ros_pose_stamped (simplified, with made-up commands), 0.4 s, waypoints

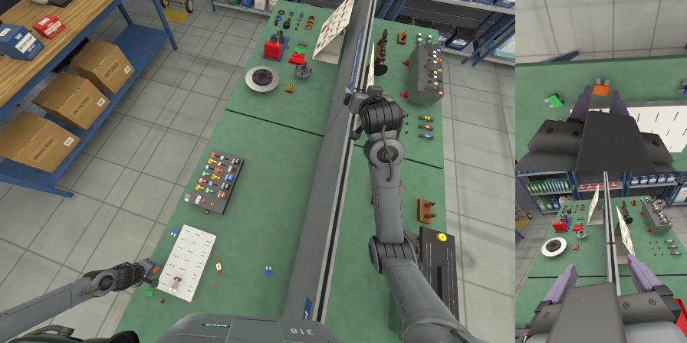R 684 -314 511, 85 -19 -49, -16 -98 9, 94. L 73 474 33, 1 0 -100, 88 -48 0, 37. Base. Camera 216 3 974, 36 2 -93, 6 -100 0
right_pose: {position: {x: 0.6837, y: -0.3143, z: 0.5114}, orientation: {x: 0.862, y: -0.047, z: 0.499, w: 0.081}}
right_gripper: {position: 0.0940}
left_pose: {position: {x: 0.0733, y: 0.4736, z: 0.0325}, orientation: {x: 0.861, y: 0.509, z: 0.003, w: 0.001}}
left_gripper: {position: 0.0368}
base: {forward: 0.0000, left: 0.0000, turn_left: 0.000}

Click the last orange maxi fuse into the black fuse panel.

right_pose: {position: {x: 0.6838, y: -0.3146, z: 0.5121}, orientation: {x: 0.862, y: -0.046, z: 0.499, w: 0.082}}
left_pose: {position: {x: 0.0732, y: 0.4735, z: 0.0145}, orientation: {x: 0.863, y: 0.505, z: 0.002, w: 0.000}}
base: {forward: 0.0005, left: -0.0002, turn_left: 0.000}
